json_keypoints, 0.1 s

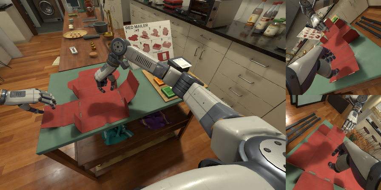R 590 -41 879, 0 0 -100, 0 100 0, 13, tips 15 27 124, 16 67 126, 6 44 74, -10 40 66, -21 39 59. L 600 244 855, 13 -16 -98, -7 98 -17, 36, tips 15 -21 124, 21 -73 125, 4 -73 125, -12 -74 122, -28 -75 109. Base. Camera 123 -32 1288, 63 -28 -72, -40 -91 0
{"right": {"points": [590.1, -40.5, 999.4, 589.8, -57.4, 879.5, 589.8, -24.0, 879.4], "thumb": [15.2, 26.6, 124.1], "index": [15.6, 66.5, 125.5], "middle": [6.3, 43.6, 74.0], "ring": [-9.5, 40.1, 66.0], "little": [-21.1, 38.6, 59.3]}, "left": {"points": [584.7, 263.8, 972.4, 598.6, 271.8, 850.2, 602.3, 216.5, 860.0], "thumb": [14.6, -21.4, 124.4], "index": [20.9, -72.6, 125.2], "middle": [3.7, -72.6, 125.1], "ring": [-12.3, -73.6, 122.0], "little": [-27.7, -74.8, 109.2]}, "base": [0.0, 0.0, 0.000]}

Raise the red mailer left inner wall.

{"right": {"points": [589.6, -17.1, 971.6, 589.8, -33.7, 851.6, 589.9, -0.5, 851.6], "thumb": [15.1, 26.8, 124.0], "index": [15.5, 66.3, 125.5], "middle": [6.3, 43.5, 73.9], "ring": [-9.5, 40.0, 66.0], "little": [-20.7, 38.8, 58.7]}, "left": {"points": [582.6, 300.6, 957.3, 601.4, 303.5, 835.5, 606.0, 248.5, 848.1], "thumb": [14.4, -21.3, 124.4], "index": [21.0, -73.0, 125.6], "ring": [-12.3, -73.5, 122.0], "little": [-27.6, -74.7, 109.3]}, "base": [0.0, 0.1, 0.000]}
